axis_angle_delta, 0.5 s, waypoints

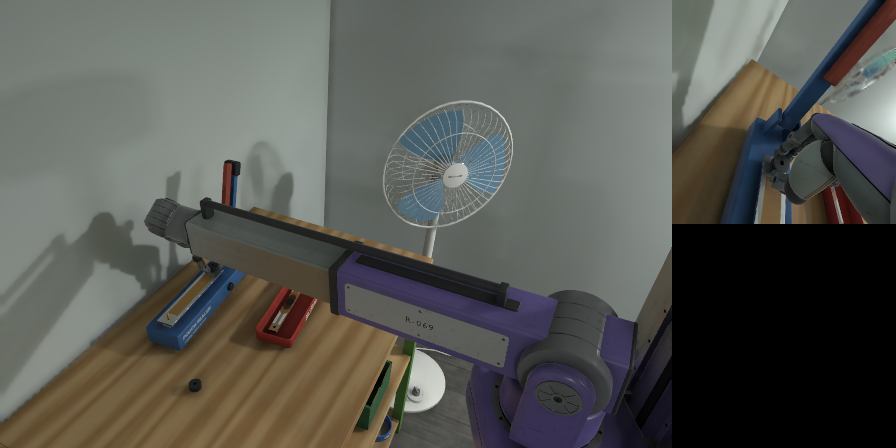R 716 -453 81, 1 -1 -100, -61 -80 0, 16, tips 14 31 121, 24 62 123, 6 62 122, -8 28 65, -17 31 57. Base. Camera 385 493 860, 3 -83 -56, -100 -6 4

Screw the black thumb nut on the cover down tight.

position: 0.0 0.0 0.0; rotation: 0.12 0.17 0.98 2.1; gripper: 1.7; thumb: 0.0 -0.1 0.0; index: -0.1 0.0 0.0; middle: 0.0 0.1 0.0; ring: 0.0 0.0 0.1; little: 0.0 0.0 0.1
base: 0.0 0.0 0.0
